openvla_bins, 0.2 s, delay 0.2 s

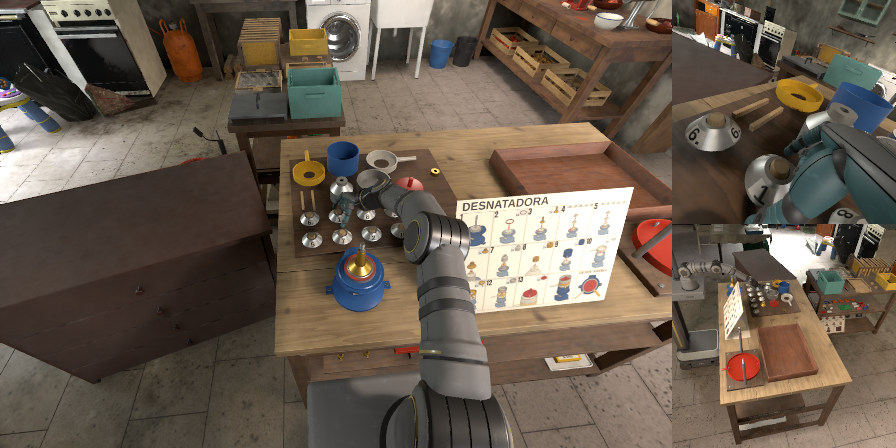R 9 -29 974, -42 68 60, -30 -73 61, 50, tips 13 -3 104, 13 82 105, 5 36 62. Base. Head -6 49. Camera 741, 0 -66 -75

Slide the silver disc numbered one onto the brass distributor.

128 128 128 128 128 128 116 128 130 128 128 125 128 128 128 128 128 128 128 128 128
